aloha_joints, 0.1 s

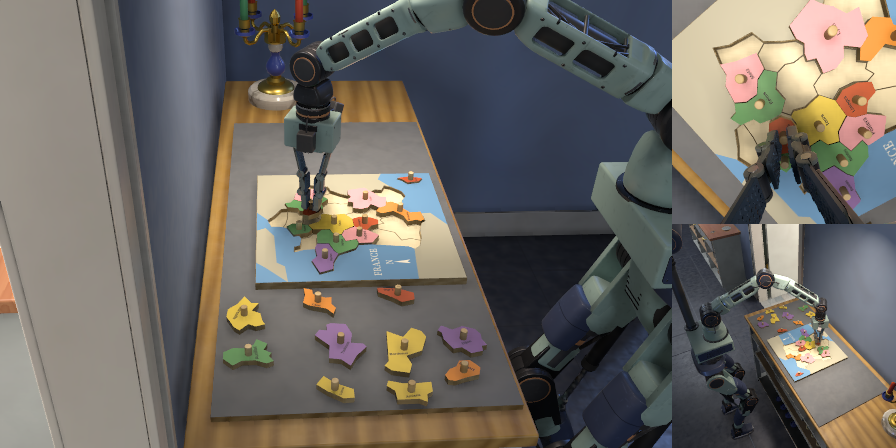R joints 9 58 -21 70 22 56 77, 611 -219 876, 0 0 -100, -94 34 0, 10. Torso joints 386. Base. Camera 681 1034 1650, -8 -83 -55, -100 8 3
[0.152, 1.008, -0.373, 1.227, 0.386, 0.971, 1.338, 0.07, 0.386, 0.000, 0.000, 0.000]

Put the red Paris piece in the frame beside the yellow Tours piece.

[0.153, 1.017, -0.371, 1.224, 0.387, 0.966, 1.337, 0.00, 0.386, 0.000, 0.000, 0.000]
